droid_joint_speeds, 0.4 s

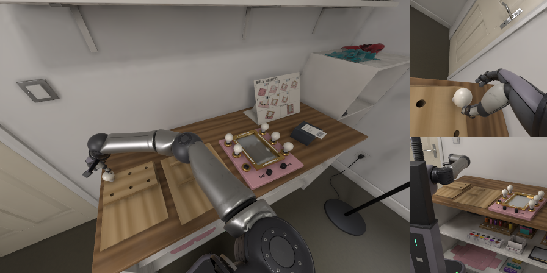R joints 94 12 79 60 -93 -48 20, 644 66 109, -1 0 -100, 85 53 -1, 57, tips 12 4 104, 20 74 105, 5 74 105, -8 34 56. Torso joints 709. Base. Head -40 43. Camera 115 -54 607, 56 -47 -68, -64 -76 0

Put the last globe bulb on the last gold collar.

[0.00, 0.01, -0.01, 0.01, 0.00, 0.01, 0.01, 0.29, 0.000, 0.000, 0.000, 0.000, 0.000, 0.000, 0.000, 0.000, 0.000, 0.000, 0.000, 0.000, 0.000, 0.000, 0.000, 0.000, 0.00, 0.00]
